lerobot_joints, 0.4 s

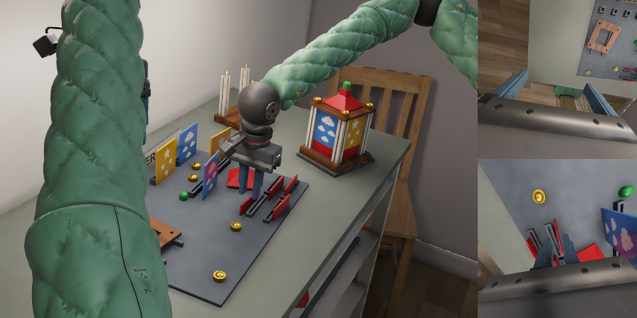R joints 119 32 -121 113 -72 68 -21, 693 -73 58, 0 0 -100, 100 3 0, 22. L joints 118 59 -90 104 111 -109 49, 687 362 340, 0 0 -100, 0 -100 0, 110. Torso joints 529. Base. Camera 216 852 709, 42 -77 -48, -85 -52 8
{"right_j1.pos": 119.4, "right_j2.pos": 32.2, "right_j3.pos": -121.0, "right_j4.pos": 113.0, "right_j5.pos": -72.1, "right_j6.pos": 68.3, "right_j7.pos": -21.0, "right_grip.pos": 20, "left_j1.pos": 118.4, "left_j2.pos": 59.2, "left_j3.pos": -90.1, "left_j4.pos": 104.4, "left_j5.pos": 110.6, "left_j6.pos": -109.3, "left_j7.pos": 48.7, "left_grip.pos": 100, "t1.pos": 529.1, "forward.pos": 0.0, "left.pos": 0.0, "turn_left.pos": 0.0}

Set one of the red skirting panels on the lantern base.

{"right_j1.pos": 118.3, "right_j2.pos": 32.1, "right_j3.pos": -121.5, "right_j4.pos": 113.1, "right_j5.pos": -73.4, "right_j6.pos": 67.4, "right_j7.pos": -20.4, "right_grip.pos": 20, "left_j1.pos": 118.4, "left_j2.pos": 59.2, "left_j3.pos": -90.1, "left_j4.pos": 104.4, "left_j5.pos": 110.6, "left_j6.pos": -109.3, "left_j7.pos": 48.7, "left_grip.pos": 100, "t1.pos": 529.1, "forward.pos": 0.0, "left.pos": 0.0, "turn_left.pos": 0.0}
